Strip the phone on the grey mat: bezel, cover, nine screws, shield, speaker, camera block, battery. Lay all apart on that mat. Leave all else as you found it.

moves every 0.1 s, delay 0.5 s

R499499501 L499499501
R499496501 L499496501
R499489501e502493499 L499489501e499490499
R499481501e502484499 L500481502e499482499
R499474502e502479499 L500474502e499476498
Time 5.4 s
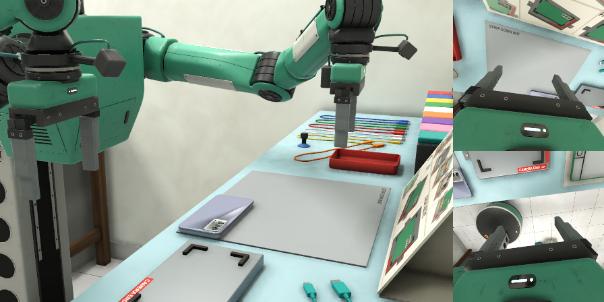C515 R449550401499600500467500406110e358495384 L553550465500600500468500405110e529533546

R499475502e502481498 L499475502e499477498
R500476501e502480498 L499476501e499477498
R500479501e502479498 L499479501e499478499
R499484501e502480499 L499484501e500482500
R499492501
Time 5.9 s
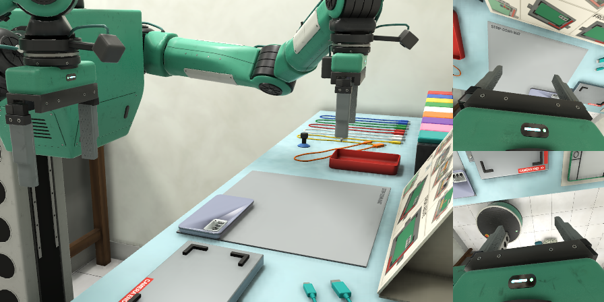C515 R449545401499600500467500406110e358492384 L553545465500600500468500405110e529529546

R499497501
hold
hold
hold
L499498502 B500499500
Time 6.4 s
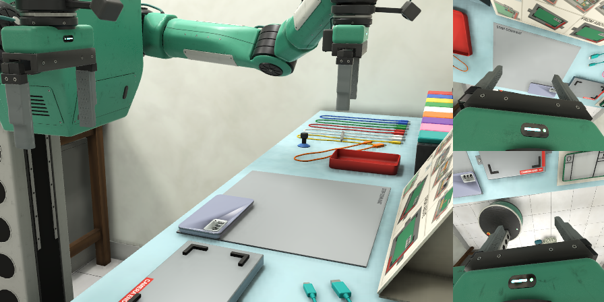C515 R449534401499600500467500406110e358480384 L553535465500600500468500405110e529518546

B500490497
B499475492
B498459487
B497451484
B497449483
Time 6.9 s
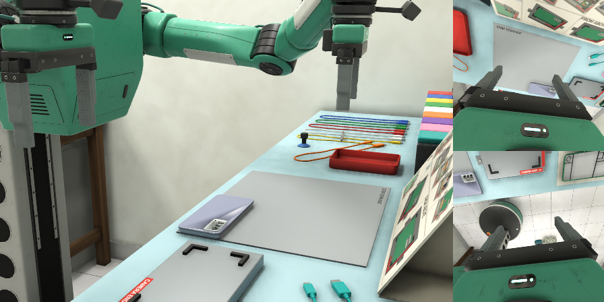C515 R449534401499600500467500406110e358480384 L553535465500600500468500405110e529517546

B498455485
B499468489
B500485495
hold
hold
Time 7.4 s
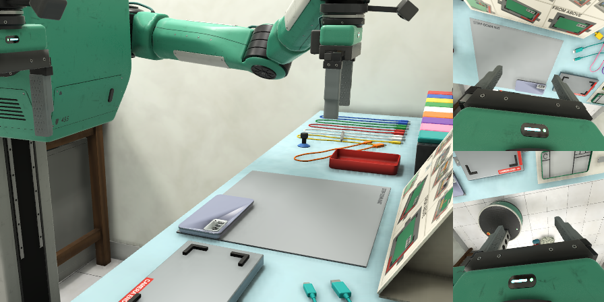C515 R437535383499600500463500407110e347479372 L543535442500600500464500407110e523517528

hold
hold
hold
hold
hold
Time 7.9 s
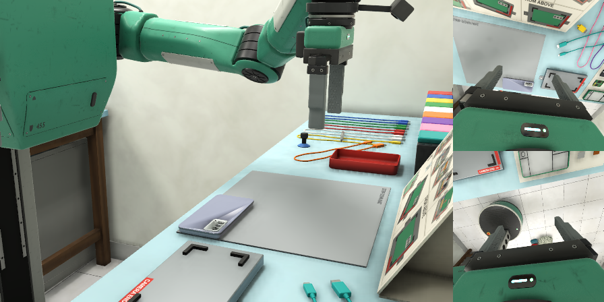C515 R429534373499600500461500408110e338480360 L538535430500600500462500407110e519517512

hold
hold
hold
hold
L500499502499503499500
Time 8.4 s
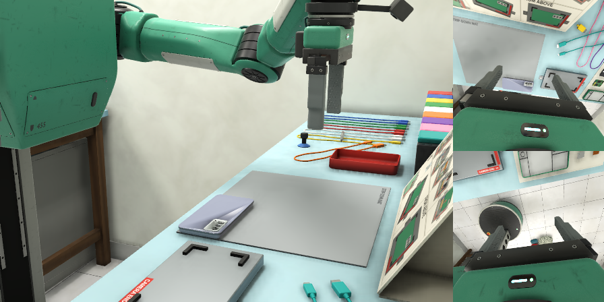C515 R429534372499600500461500408110e337480361 L537535429500600500462500407110e518517512

L502500503496508497500e505500509
L502502505494514496500e509501518
L501504507492521494500e513499525
L498507508491527493500e514501531
L494510511491532492500e515501538
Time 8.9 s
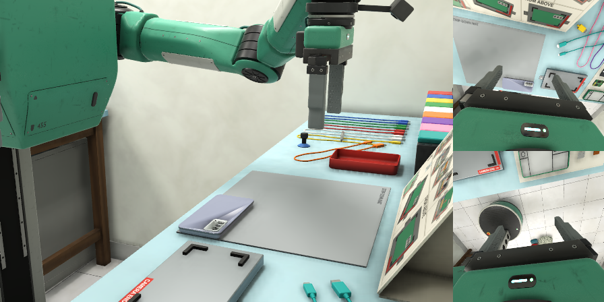C515 R429534372499600500461500408110e337480361 L537535429500600500462500408110e518517512

L487516516491536492500e516499544
L480521521492538492500e515498550
L472526526493540494500e512500552
L464528530493540495500e509500552
L458530535493538497500e506501551
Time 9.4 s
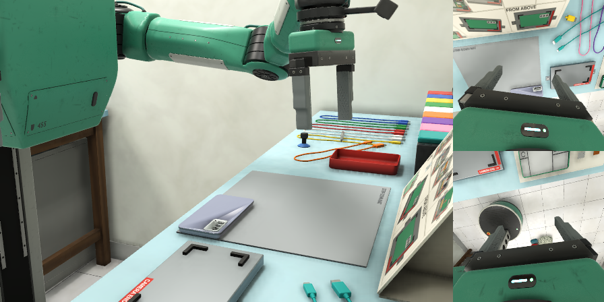C515 R429534372499600500461500408110e337479361 L538537431508599486432495427110e523517523

L455529537494535499500e503501547
L455526537495531501500e501500544
L458522534495526502500e499499536
L464516529495520502500e498501530
L473510522497514502500e498501520
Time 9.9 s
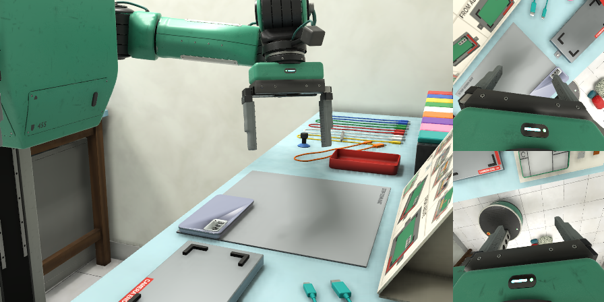C515 R429534372499600500461500408110e337480361 L524550443504595468401500488110e530517548

L484506514498508502500e499499513
Le499500504
hold
hold
L499500501
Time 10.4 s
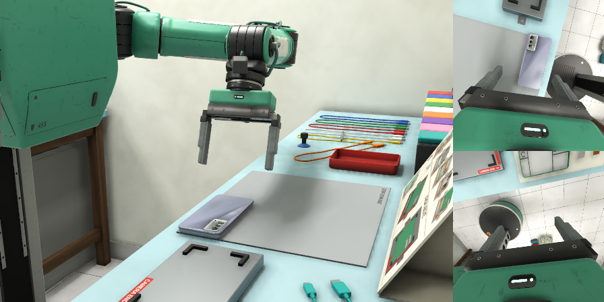C515 R429534372499600500461500408110e337480361 L503562460487591461406501534110e531517570

L499499501
hold
L499498502
hold
hold
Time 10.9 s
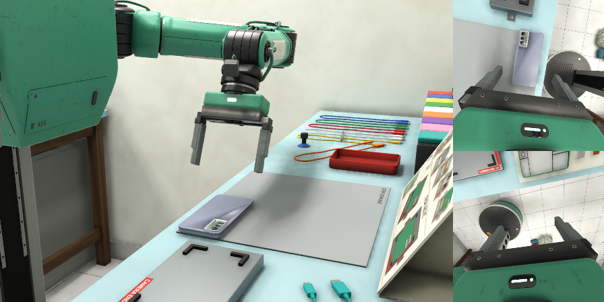C515 R429534372499600500461500408110e337479361 L501563462484591461408500538110e530517573

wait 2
R500501501
R502503502502502499500e503511496
R504507502503503498500e503520493
R506510502504503498500e505524491 L499499501
R509513503505504498500e507526489
R513516505506505497500e511531488
R517518508507505497500e514538486
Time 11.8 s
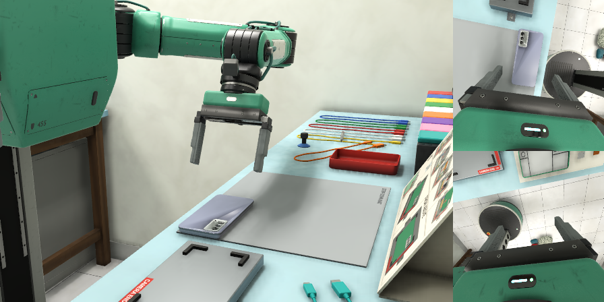C515 R429535372499600500461500408110e337479361 L501563462484591461408500538110e530517573

R521520511508505497500e519542485
R525521514508504498500e525542485
R529522518508503498500e532542486
R533522523508502499500e538541486
R537520528507502499500e546539489
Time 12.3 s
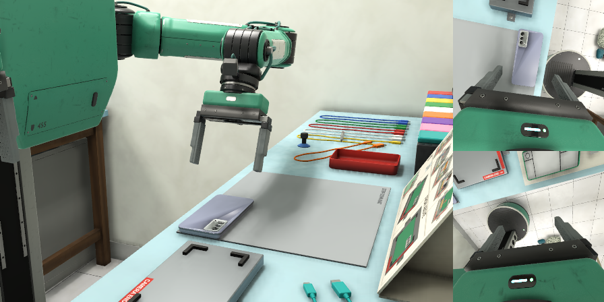C515 R434541373503600508455509411110e340491356 L501563462484591461408500538110e530517573

R541517532506500500500e553535490
R541516537505499501500e558530493
R542512540503498501500e560522495
R541510543501497502500e565516499
R539508545499497502500e565511502
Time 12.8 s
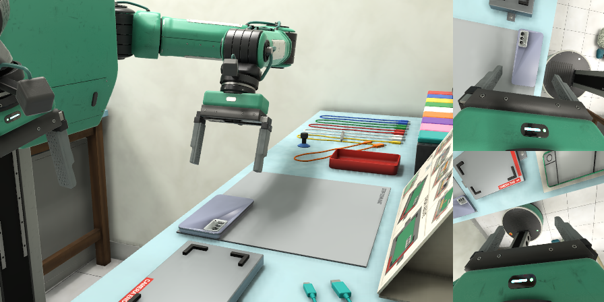C515 R446551380507597521450522416110e353512350 L501563462484591461408500538110e530517573

R536505545497496502500e566504506
R533503544495496501500e564496509
R530502542493496501500e561490511
R526501539492496501500e558487514
R522500535491496500500e554484517
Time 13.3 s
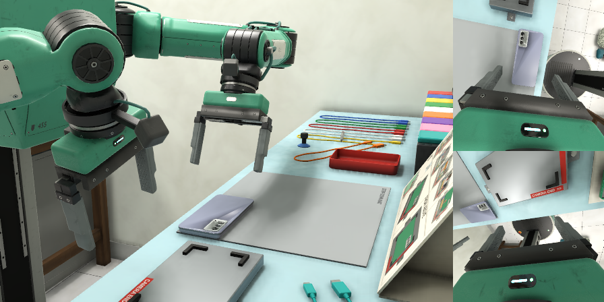C515 R469560399504595530451528418110e383525346 L501563462484591461408500538110e530517573

R518499531491497500500e547481517
R515499527491497499500e541480517
R513499522492498499500e534482516
R510499518493498499500e528485515
R508499513494499499500e522487513
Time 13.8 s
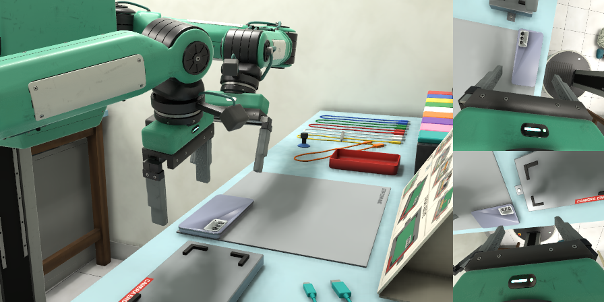C515 R486563421499598521456518412110e416523352 L501563462484591461408500538110e530517573

R505500510495499499500e516491510
R503499506497499499500e511494507
R501499503 Le500501499
hold
R499497501500500500500
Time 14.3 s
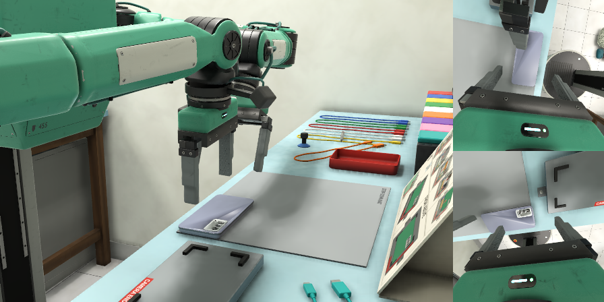C515 R494563434499600505460504408110e435513360 L501563462484591461408500538110e530517573

hold
hold
R500499500
R499502500500500500460 L499503500500501500460
R499518500500501500460 L500521498500500500460
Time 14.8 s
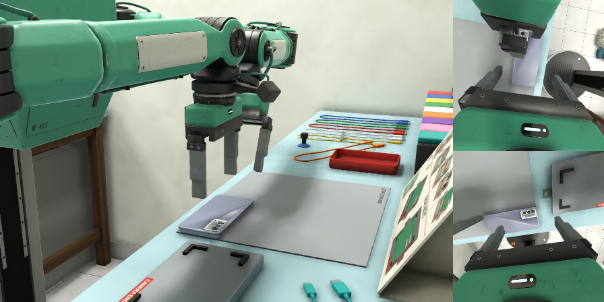C515 R496563437500600500462500408110e440509363 L501562462484591461408500538110e530517573

R499533501500501500460 L501538495500500500460
R499537501500500500467 L501539496500500500460
R499529501 L500527498
R498519501 L499516500
R499512501 L499509500
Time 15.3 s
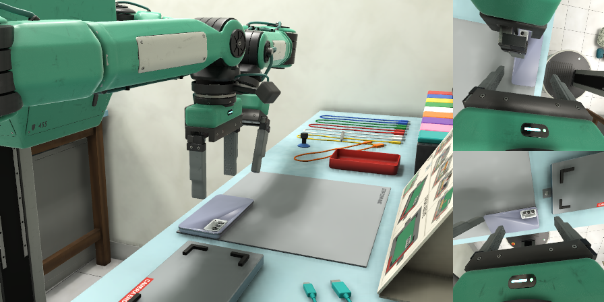C515 R496564437500600500461500408098e440510363 L501564462484591461408500539091e530517573

R499507500 L500504501
R500506500
hold
hold
R500501500500501500496
